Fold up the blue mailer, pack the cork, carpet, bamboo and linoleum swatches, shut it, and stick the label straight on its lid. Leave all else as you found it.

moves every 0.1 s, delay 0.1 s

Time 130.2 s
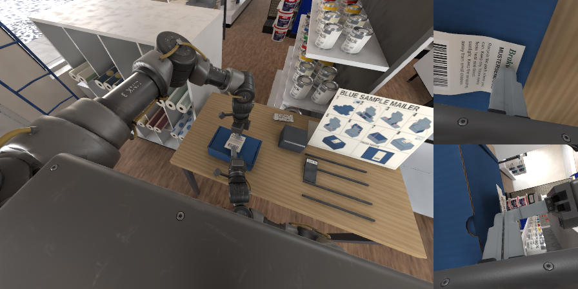C558 R523648335499513599506401513004e578640238 L533653354507600497543500590000e476552346

R500500500
hold
R500500500
R497500494
R494499486
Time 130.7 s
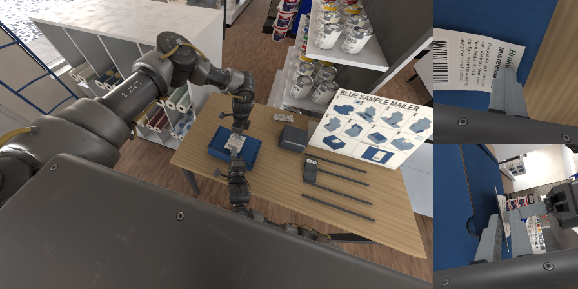C558 R523648335499513599506401513012e578640238 L533653354507600497543500590000e476552346

R489499476
R487498468500500500503 L499505500
R491495457e487508454 L499499500
R499491449500501500525e494507444 L498492497
R510485451e502503444 L494492487
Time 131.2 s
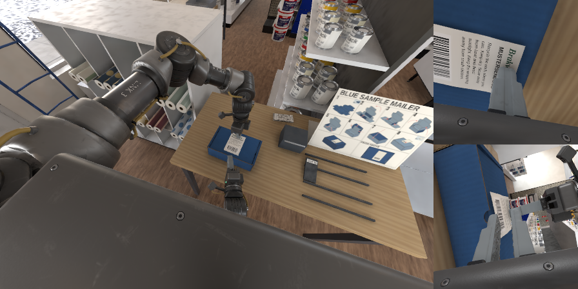C559 R518647319499513599506401513022e573643226 L532653354507600496543500590000e475552345

R516480460501500500531e510499455 L490497477
R520479471e515497467 L491505481
R520481479e516497478 L496509492
R514488489e511498489 L500510499
Re504499497 L501507500
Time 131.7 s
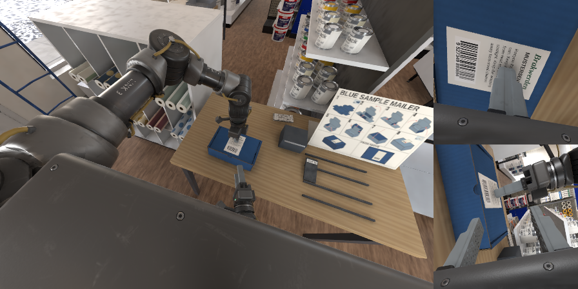C559 R526637302498513599506401513060e578643206 L529653347507600496543500590000e471552347

L500498500
R500500501 L499491498
L495492488
L490498478
L491505481
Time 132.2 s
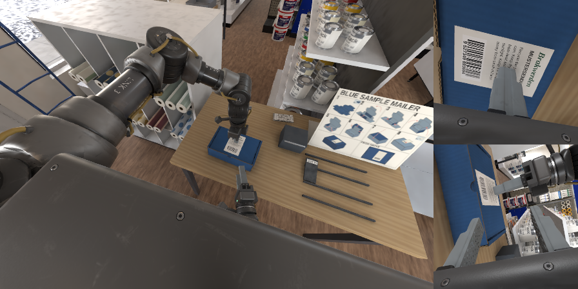C559 R527637301499513599506401513060e579643204 L528651344507600496543500590000e470551347

L496508492
L500510499
L500508500
L500498500e501495500
L499491498
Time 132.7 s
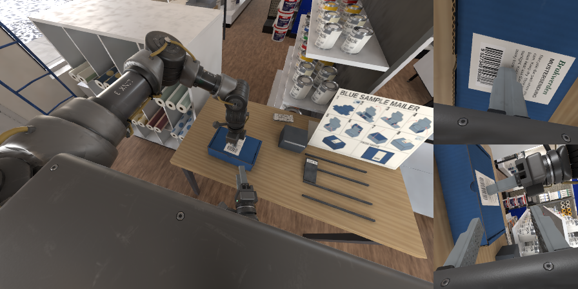C558 R527637302499513599506401513060e579643205 L526653341507600496543500590000e469553348

R500500500 L494491488
L490497477
L490505480
L495508492
L499510500500500500500
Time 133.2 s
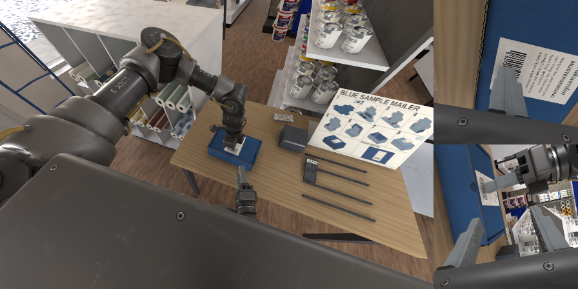C558 R527637302499513599506401513060e579643205 L523652334508600496543500590000e467551348

L501508501
L501496500
L499485500500500500510
L492471504500500500508
L483464507500500500524e479469504
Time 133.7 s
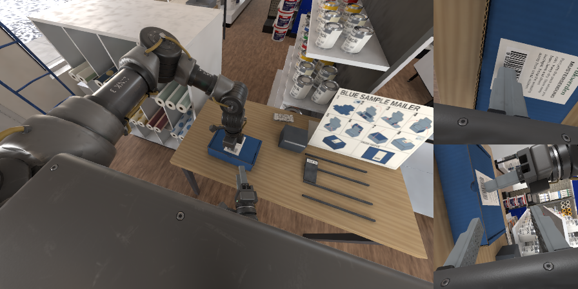C559 R526637301499513599506401513060e579643204 L522650334507600496543500590000e466551348

L473466510
L467472512500500500535
L465477514
L465477515499500500534
L465478514
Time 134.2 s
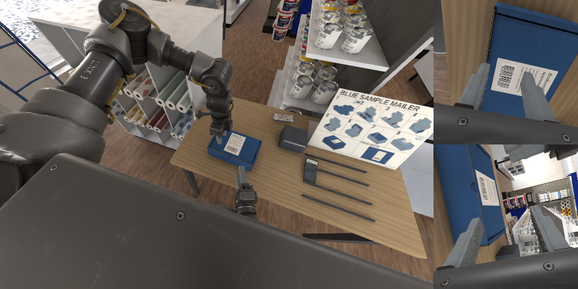C559 R527637301499513599506401513060e579643205 L508635340508600497543500590047e451539350

L467479512e463481497
L479486507
L491494503
hold
hold
